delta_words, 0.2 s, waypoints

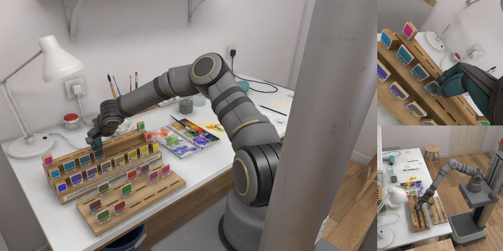R -294 538 765, -1 100 4, -71 -3 70, 3, tips 13 32 105, 17 48 106, 4 47 106. Base. Camera 634, 1 49 87, 100 -2 0

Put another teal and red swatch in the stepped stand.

R up 2 open 7t500495500i500505500m500505500 B500500500
